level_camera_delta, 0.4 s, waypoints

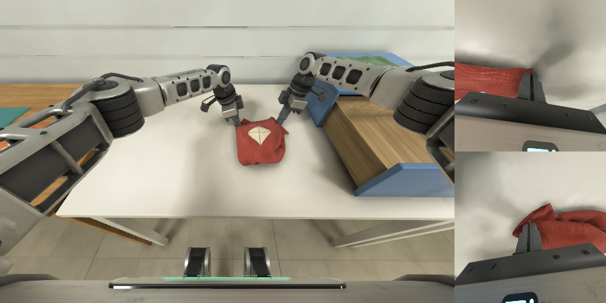R 210 395 469, -21 98 -5, 0 -5 -100, 2. L 43 407 473, 34 93 10, -3 -10 99, 3. Base. Head 0 52. Camera 1206, 0 78 62, 100 0 0

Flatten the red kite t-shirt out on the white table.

R501470494507502504499 L499464494500500501498 B500500500
